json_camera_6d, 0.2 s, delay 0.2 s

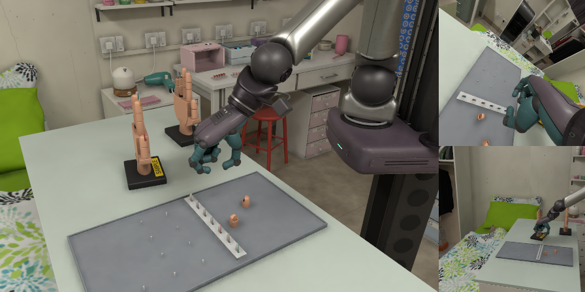R -6 52 725, 0 85 53, -94 18 -30, 13, tips 17 27 106, 17 66 108, 7 43 74, -10 40 66, -21 40 59. Base. Camera 528, 0 -89 -46
{"arm": {"position": [-0.006, 0.052, 0.725], "rotation": [0.348, 0.497, -0.795, -0.938, 0.181, -0.297], "gripper": 0.013, "thumb": [0.017, 0.027, 0.106], "index": [0.017, 0.066, 0.108], "middle": [0.007, 0.043, 0.074], "ring": [-0.010, 0.040, 0.066], "little": [-0.021, 0.040, 0.059]}, "base": [0.000, 0.000, 0.000]}

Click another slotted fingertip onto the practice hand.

{"arm": {"position": [0.013, 0.074, 0.739], "rotation": [-0.166, 0.692, -0.702, -0.985, -0.078, 0.156], "gripper": 0.013, "thumb": [0.017, 0.026, 0.106], "index": [0.017, 0.066, 0.108], "middle": [0.007, 0.043, 0.074], "ring": [-0.010, 0.040, 0.066], "little": [-0.021, 0.040, 0.059]}, "base": [0.000, 0.000, 0.000]}
